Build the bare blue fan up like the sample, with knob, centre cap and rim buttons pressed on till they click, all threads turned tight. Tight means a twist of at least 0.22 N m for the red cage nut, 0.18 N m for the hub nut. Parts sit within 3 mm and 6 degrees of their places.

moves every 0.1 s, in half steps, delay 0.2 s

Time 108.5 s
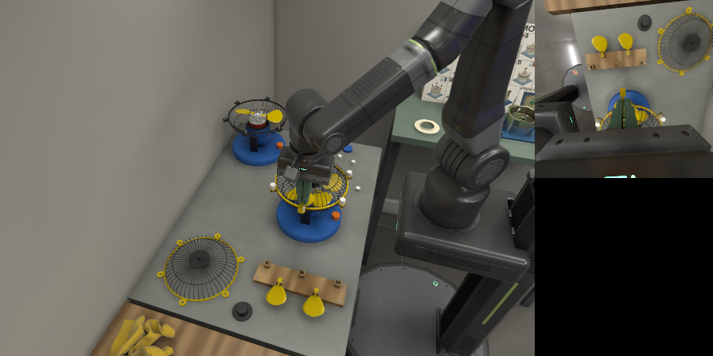C544 R515657399500600499405500531002e586539406

R478504609
R480506609
R480508609
R480510607
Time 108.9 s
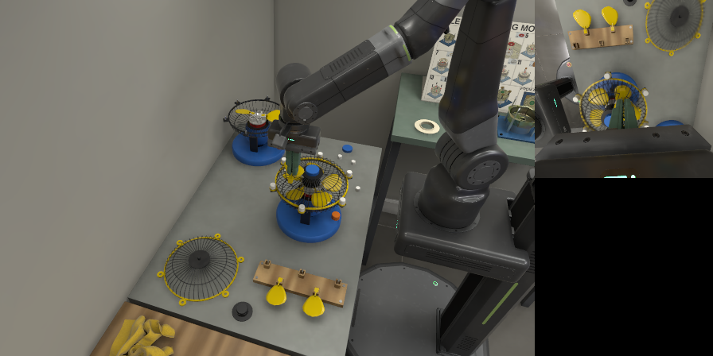C544 R510657422500600499405500531002e581541413

R478510607
R478512607
R480512607502502500500
R480512607
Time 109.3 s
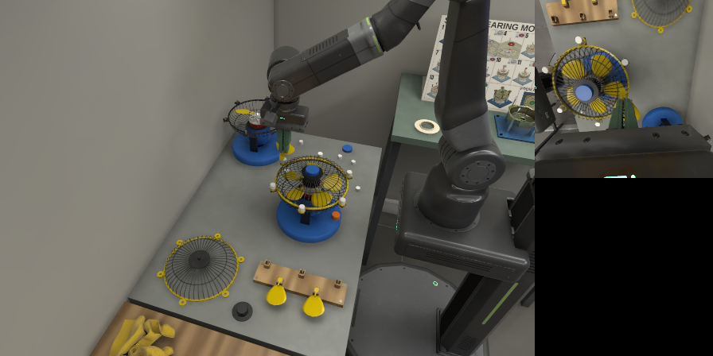C544 R506659442500600499405500531002e575543419

R480512607
R479512605
R479510605
R479510605
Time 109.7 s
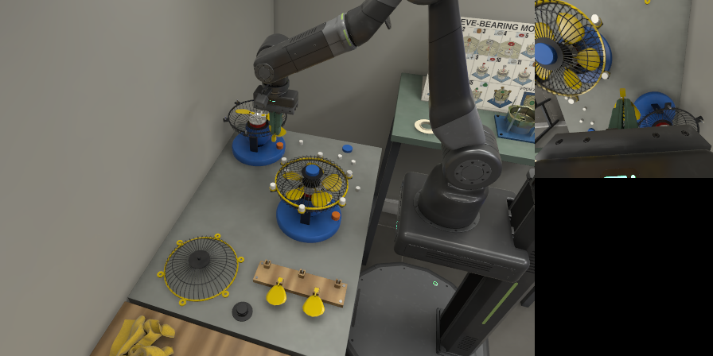C544 R500662468500600499405501532002e564549432

R481512605
R481512605
R479510605
R479510605
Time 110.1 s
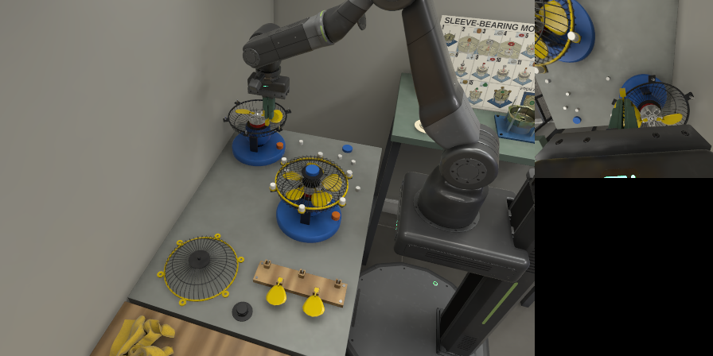C544 R496665490500600499405501532002e556557444

R481510599
R483512586
R490518555
R495524527
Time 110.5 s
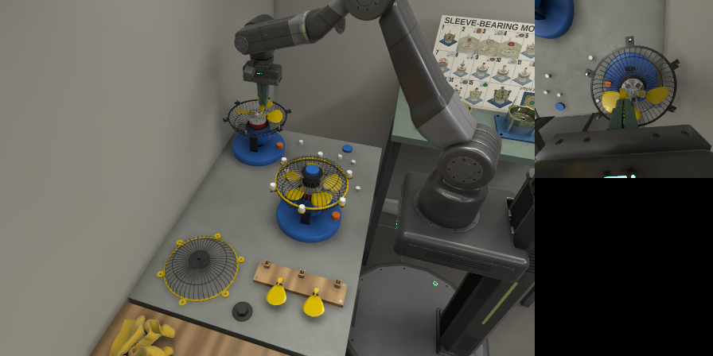C544 R492667510500600499405501532002e551564454

R499516506
hold
hold
hold
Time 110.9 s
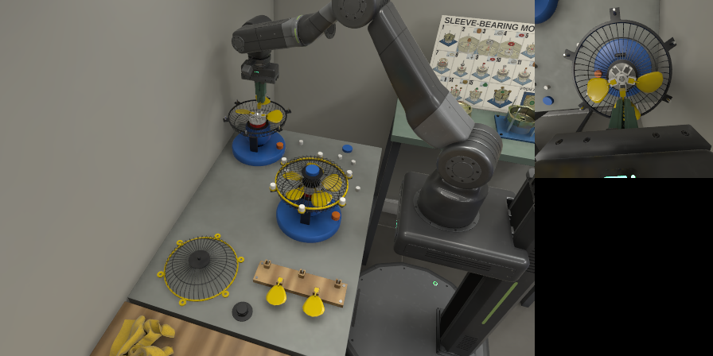C544 R490671518500600499405500532002e548570459

R502498498
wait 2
R502498496
hold
R502498496
hold
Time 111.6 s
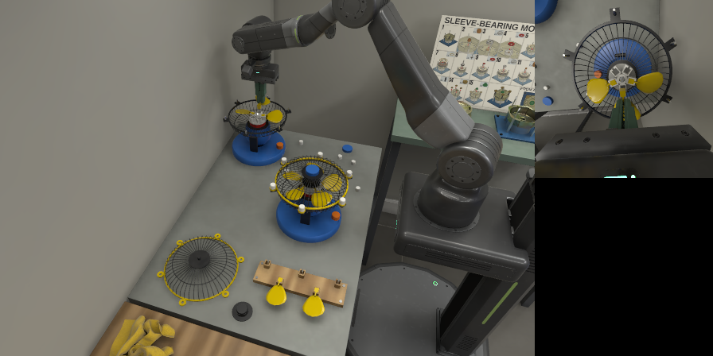C544 R490671518500600500405500532002e548570459

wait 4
R502508498500500502500
R502520500500500504500
R502520500
R502512498
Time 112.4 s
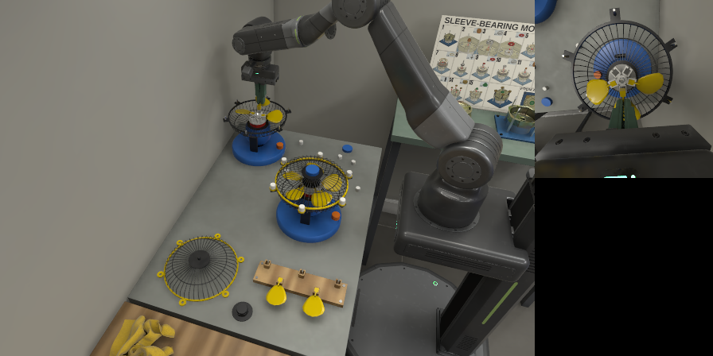C544 R490673518499600500405499532002e548570459

R502504498
R502502498
hold
hold
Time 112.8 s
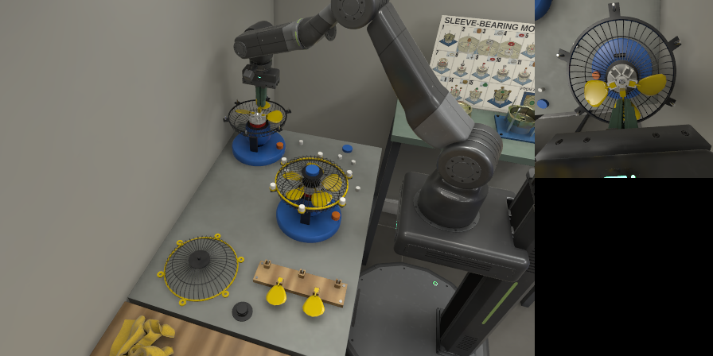C544 R490675518498600500405498532002e547571460

R502494498
R502488498
hold
hold
hold
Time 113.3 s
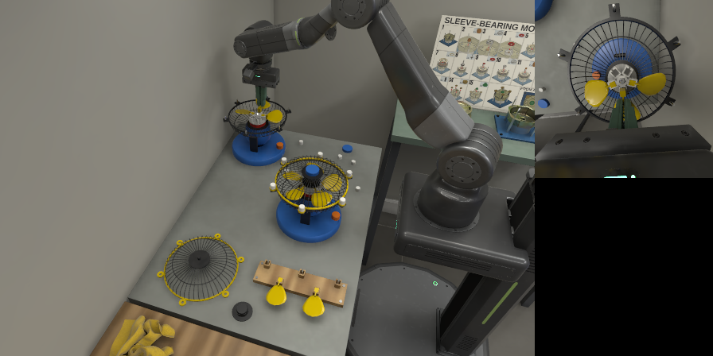C544 R490674518498600500405499532002e548570459

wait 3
R500498498502500502500
R500500498504500502500
R500506498504500502500
R502510498
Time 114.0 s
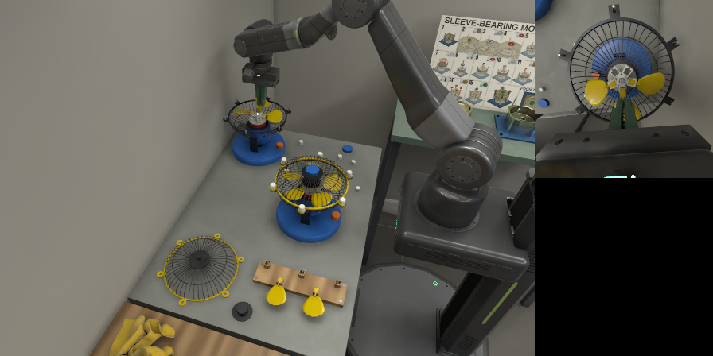C544 R490674518498600501405498532002e548570459

hold
hold
hold
R500508498502500500500
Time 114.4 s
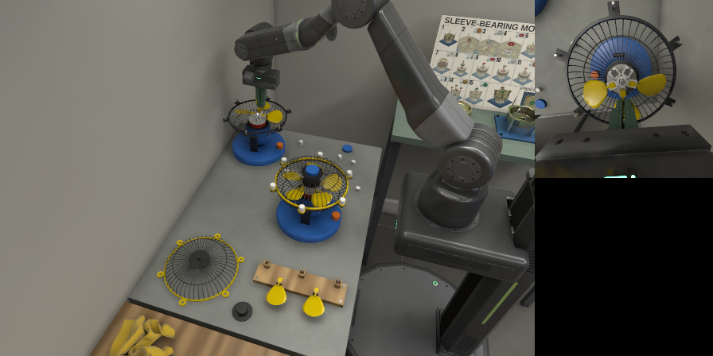C544 R490675518497600502405497532002e548570459

R500516498
R502512498502500500500
hold
R502498498
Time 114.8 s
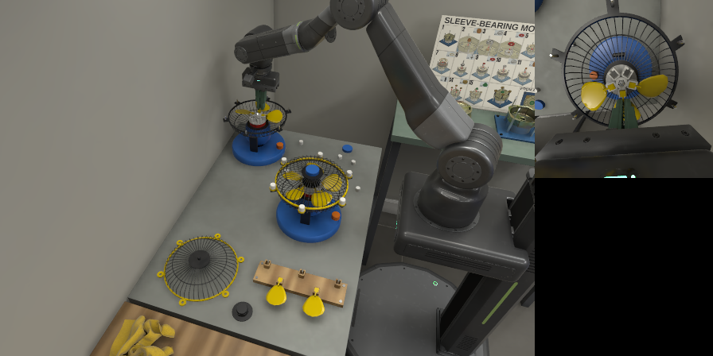C544 R490678518498600503405497532002e547571459

hold
hold
hold
R502498498500500500511
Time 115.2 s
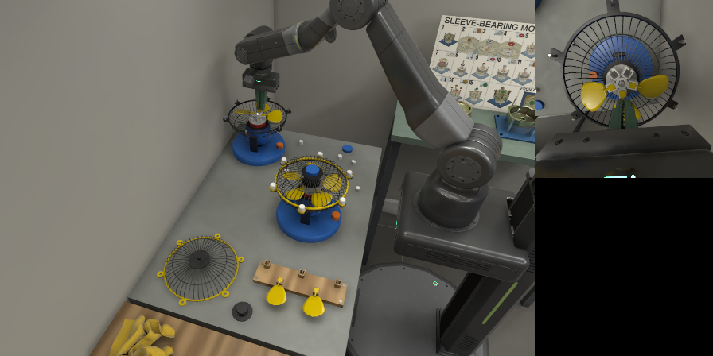C544 R490678518498600503405497532002e547571459

hold
hold
hold
hold
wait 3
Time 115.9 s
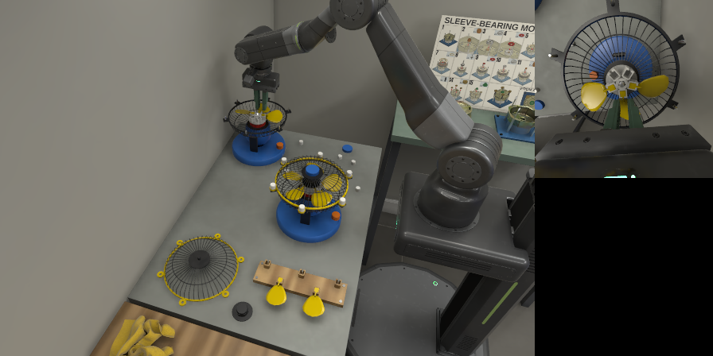C544 R490678518498600503405497532013e547571459

R502482500
R502468496
R504460479500490500500
R504464459500478500500
R506476425500458500500
R508486392500440500500
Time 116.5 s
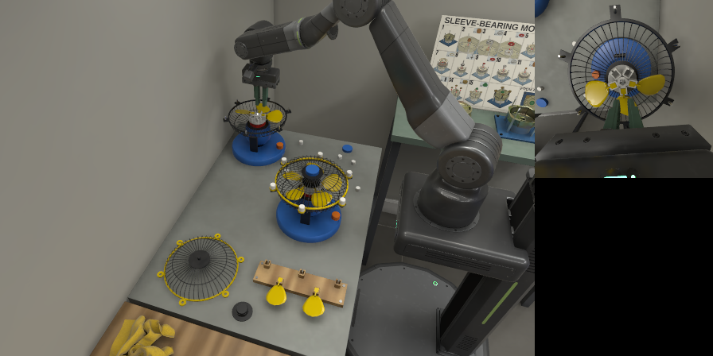C544 R490672515498600503404497527013e550566455

R510492372500430498500
R511492366500426498500
R511494366500424498500
R511492366500424500500
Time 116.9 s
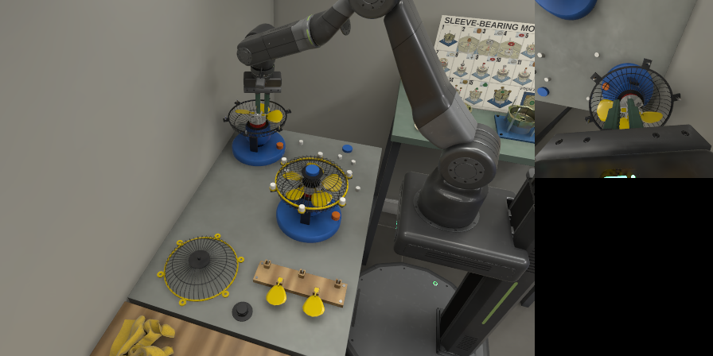C544 R492669496497600502401497490013e553559446

R511492366498426500500
R511492366498426498500
R511494366500426498500
R511494366500424498500
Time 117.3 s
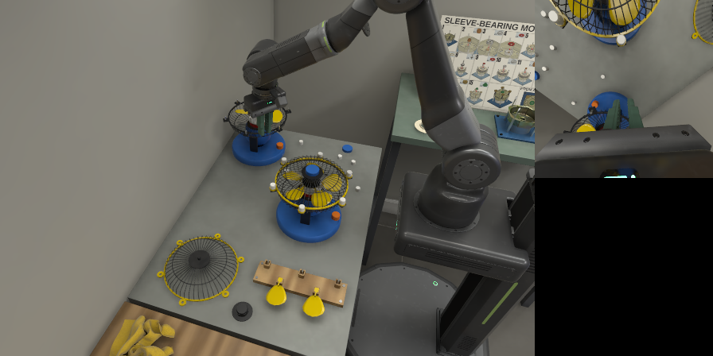C544 R494668464497600500425498434013e560550428

R511494366500424498500
R512498368500424498500
R512504368498424500500
R512514370498424500500
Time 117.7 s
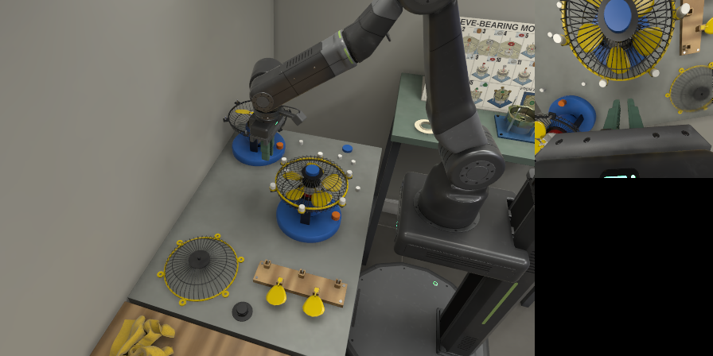C544 R496667439498600500466499406013e564548418

R512530374500424500500
R511546378500422498500
R509560382500424498500
R510570388500424500500
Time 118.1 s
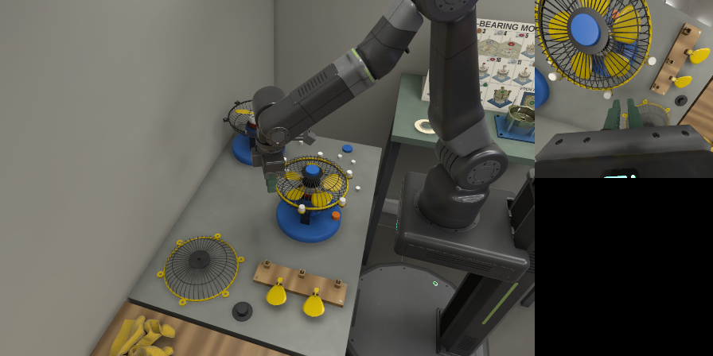C544 R498671408499600500529500404013e564548403

R510574390500424500500
R510574392500426500500
R509570398498430500500
R509564413498438500500
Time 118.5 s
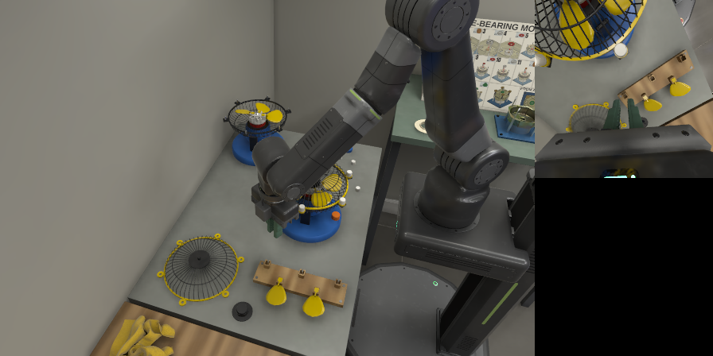C544 R500684387500600500571500430013e558553392

R504554443498460500500
R503540474500482502500
R501522494
R502506500498498500500
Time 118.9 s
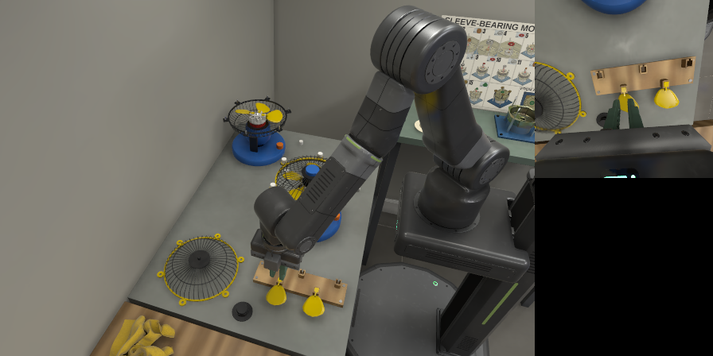C544 R501699368500600500595500467013e551563378

R500498502498500500500
hold
R502498502
hold
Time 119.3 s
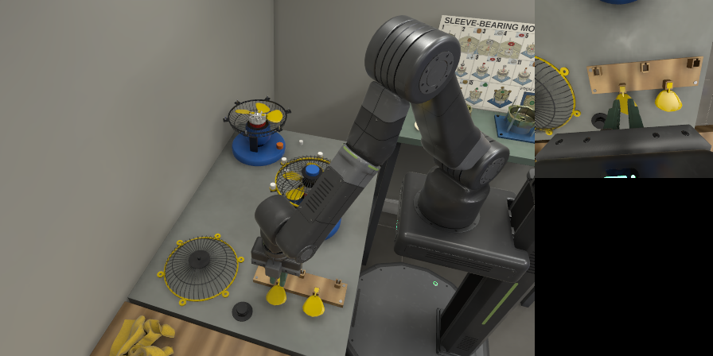C544 R501701368500600500595500469013e550564377

hold
R502498504
hold
R500500504
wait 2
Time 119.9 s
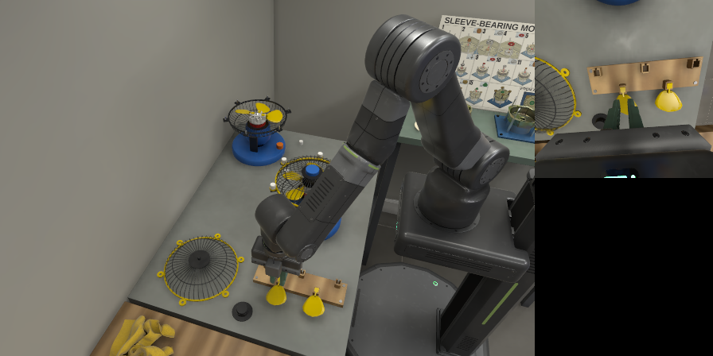C544 R501701368500600500595500468013e550564378

hold
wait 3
R504516500
R504532498
R502530498
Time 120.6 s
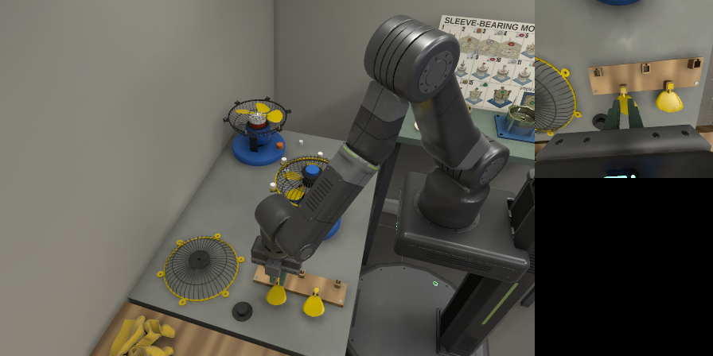C544 R501702368500600500595500468013e549565377

R500518500
R502508502
hold
hold
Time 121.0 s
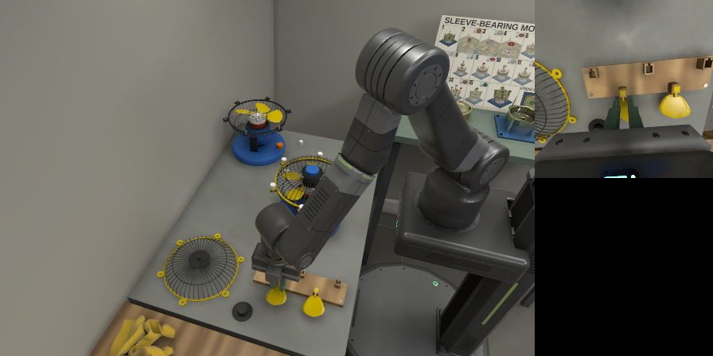C544 R501707368500600500595500468012e547568375

R502500502500500500487
hold
hold
hold
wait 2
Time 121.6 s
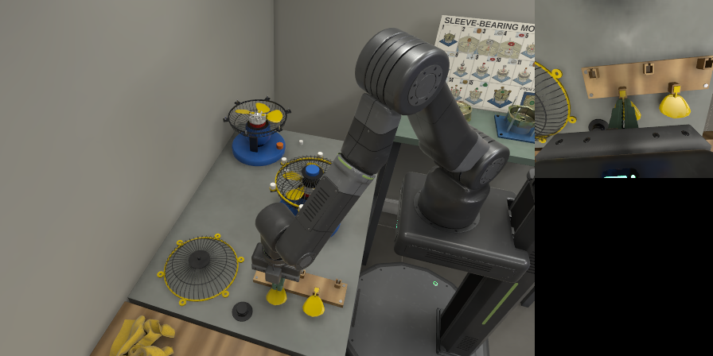C544 R501707368500600500595500468002e547568375

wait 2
R502498502
R502496502
R502488502
R502480502
R502478500
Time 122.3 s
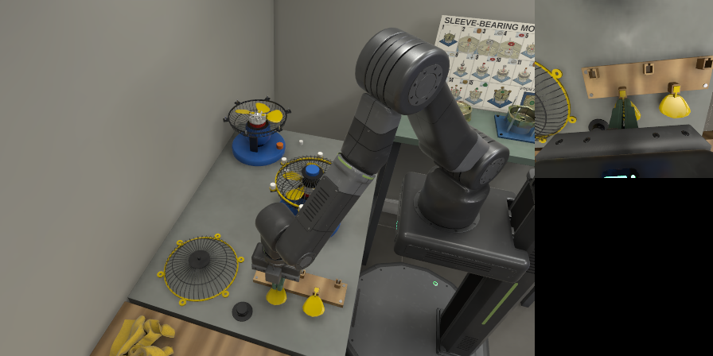C544 R501706368500600500595500468002e547567376

R502478500
R502472500
R500464504
R498450520500502500500
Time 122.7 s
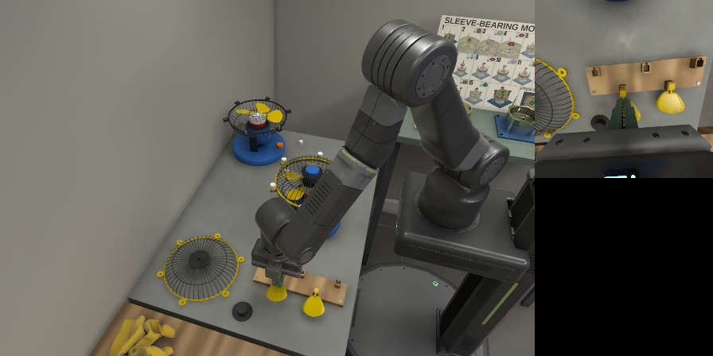C544 R501701368500600500595500468002e550564377

R494436541500506500500
R493432565500510500500
R489432580500512500500
R487432586502514500500
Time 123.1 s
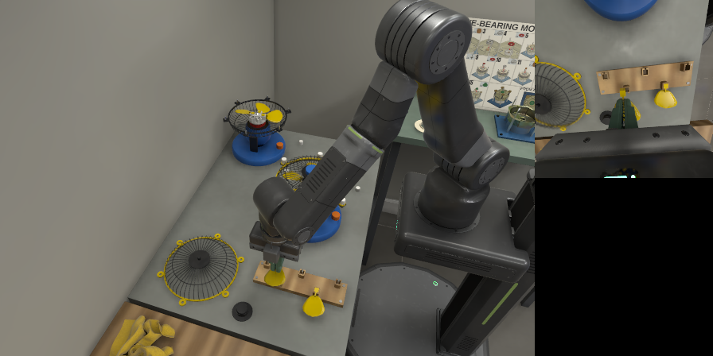C544 R500689375500600500594500465002e556557385

R488432588502514500500
R488434588500514500500
R488438590500514500500
R486444594502514500500
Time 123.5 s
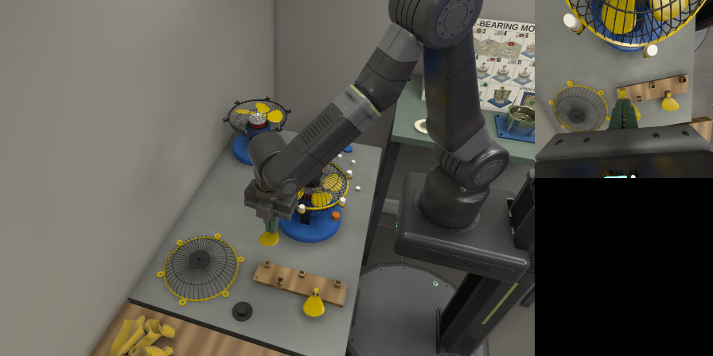C544 R497677391500600500590500457002e560551395

R485452598502514500500
R485466602500514500500
R485478606500514500500
R484490608500514500500
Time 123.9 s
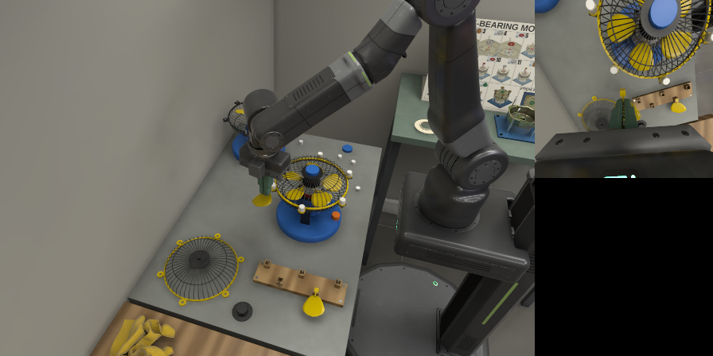C544 R494666412500600500585500447002e565548405

R484498608502514500500
R484502608502514500500
R484502608502512502500
R484504608500514502500
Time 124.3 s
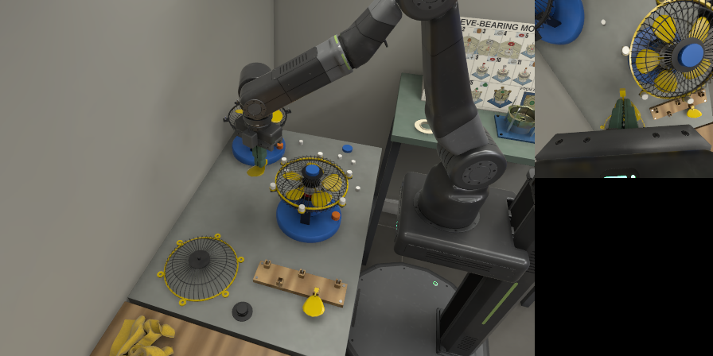C544 R490664435501600500579499439002e562549415

R486504608500514500500
R486504608502514500500
R484504608502514500500
R484504606500514500500
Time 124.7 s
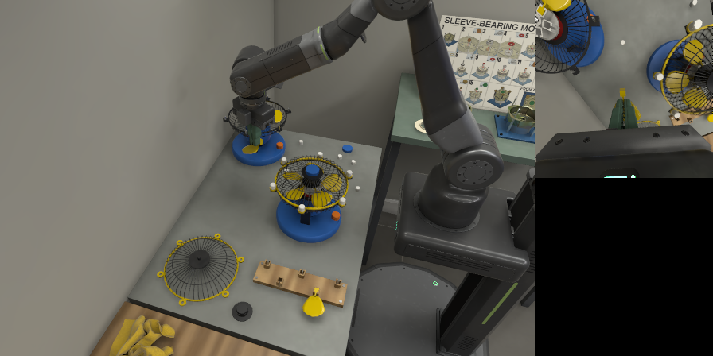C544 R486665458500600499573499431002e556552425

R484504608500512502500
R486504608502512502500
R485504606502514500500
R485506598500514500500
